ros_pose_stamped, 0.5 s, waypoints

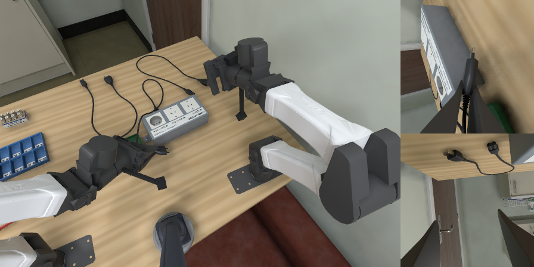R 349 -296 129, 90 10 -42, -15 98 -9, 75. L 230 -28 56, 57 -64 -52, -24 48 -84, 12. Camera -97 -28 631, 48 -22 -85, -41 -91 0
right_pose: {position: {x: 0.3494, y: -0.2957, z: 0.1293}, orientation: {x: -0.087, y: 0.837, z: 0.003, w: 0.541}}
right_gripper: {position: 0.0750}
left_pose: {position: {x: 0.2297, y: -0.0282, z: 0.0558}, orientation: {x: -0.250, y: 0.836, z: -0.443, w: 0.207}}
left_gripper: {position: 0.0120}

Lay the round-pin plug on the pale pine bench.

left_pose: {position: {x: 0.2296, y: -0.0400, z: 0.0248}, orientation: {x: -0.338, y: 0.809, z: -0.443, w: 0.186}}
left_gripper: {position: 0.0020}
